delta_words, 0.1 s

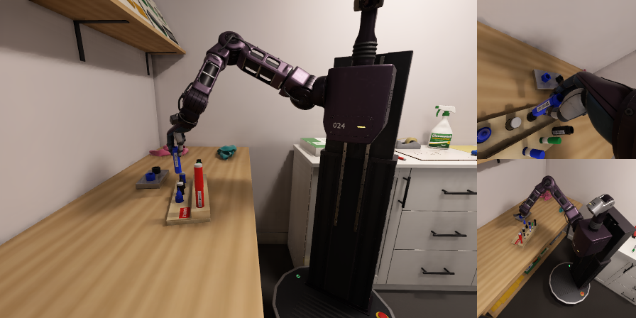R -214 190 755, -1 100 5, -78 -4 63, 15, tips 13 25 105, 20 54 106, 5 52 104, -8 35 50, -18 34 46. Base. Camera 1146, 0 27 96, 100 0 0

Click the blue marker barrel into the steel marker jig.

R left 49 up 3 away 33 cw 1 close 14t500506498i499494498m500498500r500500500l500500499 B500500500
